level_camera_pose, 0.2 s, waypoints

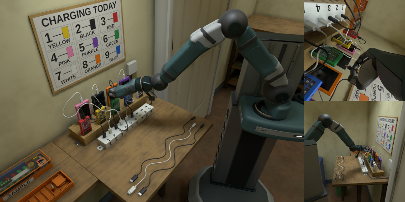R -182 569 878, -67 30 68, -72 -1 -70, 0, tips 18 34 106, 19 54 108, 6 45 63. Base. Camera 749, 0 59 81, 100 0 0
R454642469433530568428499430000t500500500i500500500m500500500 B500500500

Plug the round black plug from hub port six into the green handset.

Rt499501499i501496498
